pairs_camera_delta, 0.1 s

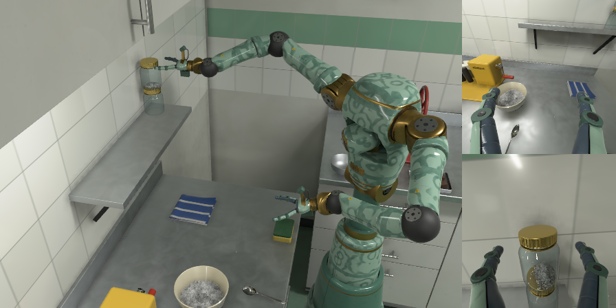R -242 -319 1537, -97 -13 22, 26 -53 81, 83, tips 0 -47 96, 0 46 97. L 133 157 1271, -95 13 27, 16 -54 83, 83, tips 0 49 97, 0 -49 96. Camera 1118, -1 -84 -55

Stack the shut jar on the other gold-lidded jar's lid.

R: position x=+40 y=+5 z=-11 grip=-1 thumb thumb_x=+0 thumb_y=-1 thumb_z=+0 index index_x=+0 index_y=+1 index_z=+0 | L: position x=+0 y=+0 z=+0 thumb thumb_x=+0 thumb_y=-1 thumb_z=+0 index index_x=+0 index_y=-1 index_z=+0
